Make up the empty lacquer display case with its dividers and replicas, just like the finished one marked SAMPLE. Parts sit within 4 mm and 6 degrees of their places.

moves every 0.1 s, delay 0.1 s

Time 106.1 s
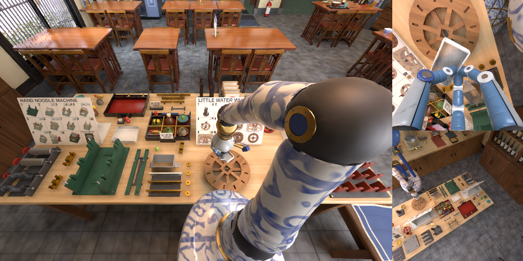C551 R520651337501600501422501438000t500492645i505504646m495504645e537532280

R441500479499468501500
R443500474499468501500
R444500469499468501500
R447500468499468501500
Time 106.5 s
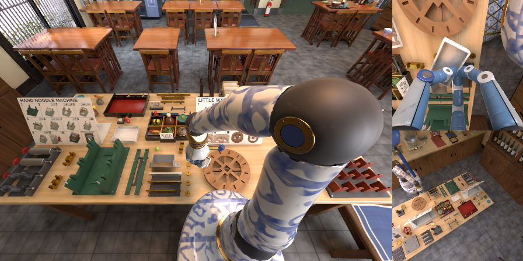C551 R495651326501600500460501409000t500492645i505504646m495504645e533533280

R450500472499470501500
R454500477499474501500
R465500484500480501500
R477500490500487502500
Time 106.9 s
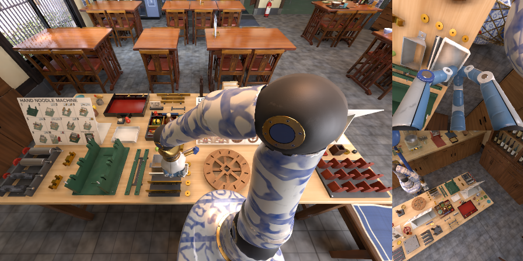C551 R476651315501600501498501400000t500492645i505504646m495504645e529534285

R488500495499493501500
R496500498
R500500500500500501500
hold
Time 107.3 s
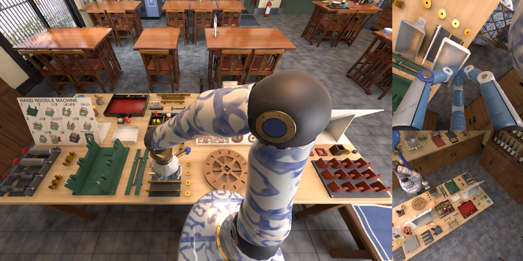C551 R473651314500600500504500400000t500492645i505504646m495504645e528535287

hold
hold
hold
R500500499 B500502500
B500504500
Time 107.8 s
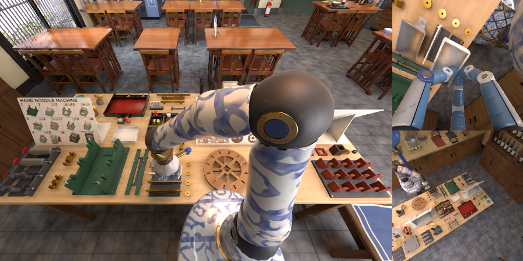C551 R473651314500600500503500400000t500492645i505504646m495504645e528535287

R499500500 B499505500
B499506500
B499508500
B498511500
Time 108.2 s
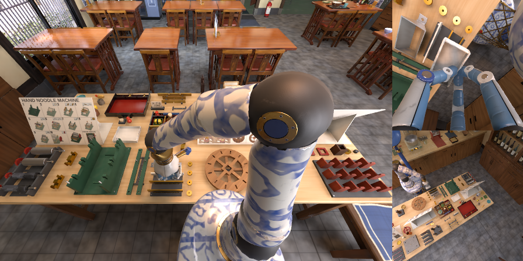C551 R473651314500600500503500400000t500492645i505504646m495504645e528535287

B498512500
B498514500
B498516500
B498517500
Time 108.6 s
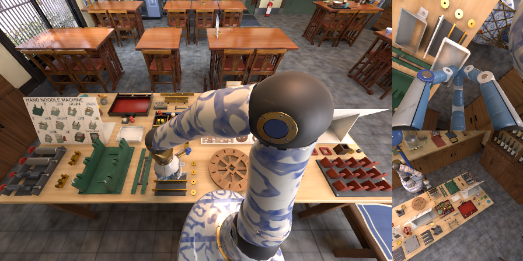C551 R473651314500600500503500400000t500492645i505504646m495504645e528535287

B498518500
B497520500
B497522500
B497524499
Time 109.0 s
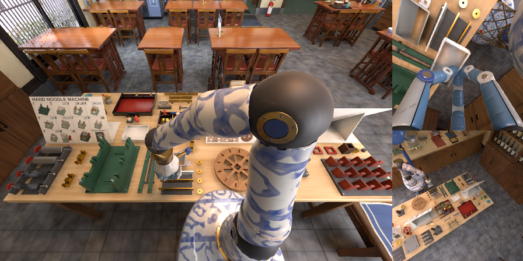C551 R473651314500600500503500400000t500492645i505504646m495504645e528535287

B497525499
B496527500
B496528500
B496529500
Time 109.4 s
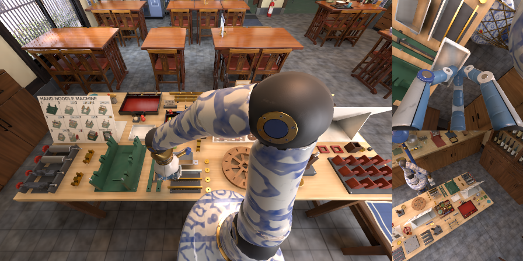C551 R473651314500600500503500400000t500492645i505504646m495504645e528535287

B496531500
B496532500
B495534500
B495535500
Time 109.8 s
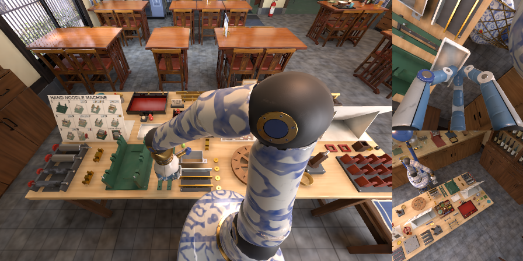C551 R473651314500600500503500400000t500492645i505504646m495504645e528535287

B495536500
B495537500
B495538499
B495540499
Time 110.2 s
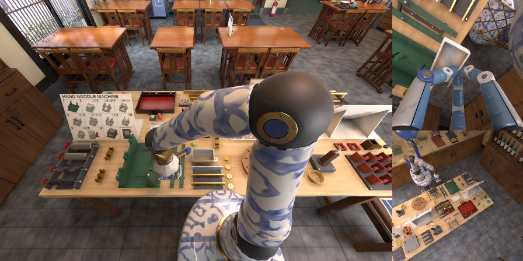C551 R473651314500600500503500400000t500492645i505504646m495504645e528535287

B495541500
B494541500
B494542500
B494543500
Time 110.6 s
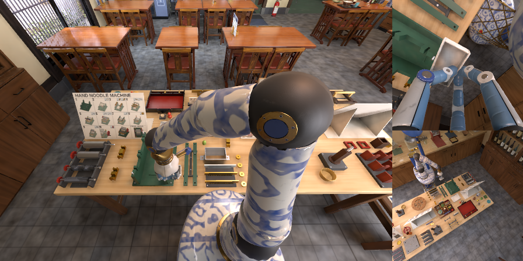C551 R472651314500600500503500400000t500492645i505504646m495504645e528535287

B494544500
B494545500
B494546499
B494546499
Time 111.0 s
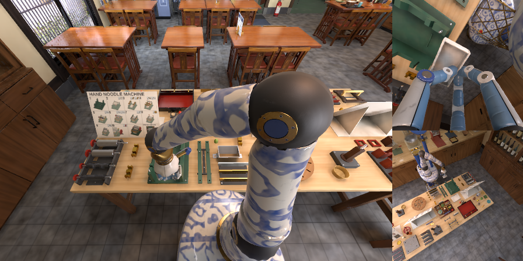C551 R473651314500600500503500400000t500492645i505504646m495504645e528535287

B494547500
B493548500
B493548500
B494548500
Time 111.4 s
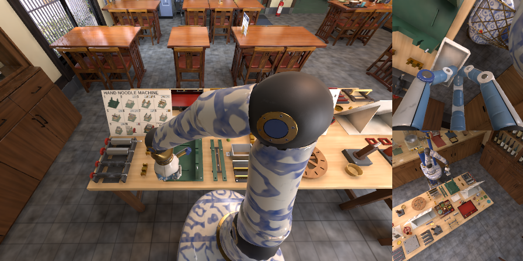C551 R473651314500600500503500400000t500492645i505504646m495504645e528535287

B494548500
B493549500
B493549499
B493549499
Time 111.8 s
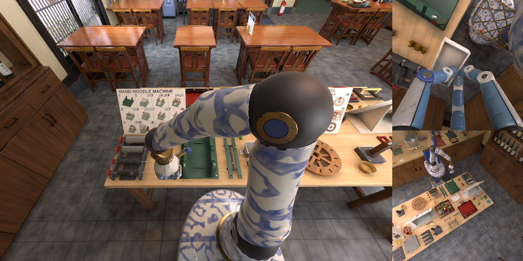C551 R473651314500600500503500400000t500492645i505504646m495504645e528535287

B494549500
B494549500
B493549500
B493550500
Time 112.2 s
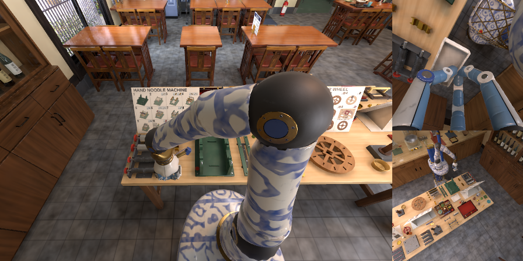C551 R473651314500600500503500400000t500492645i505504646m495504645e528535287

B493549500
B493549499
B494548499
B494548500
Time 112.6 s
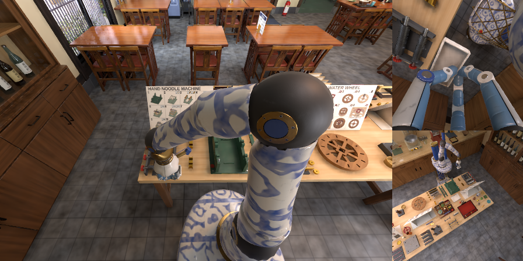C551 R473651314500600500503500400000t500492645i505504646m495504645e528535287

B493548500
B493548500
B494547500
B494546500
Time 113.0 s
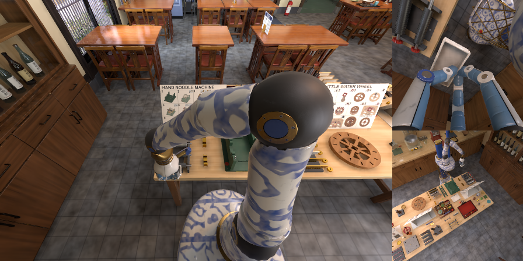C551 R473651314500600500503500400000t500492645i505504646m495504645e528535287

B494546499
B494546499
B494544500
B494543500
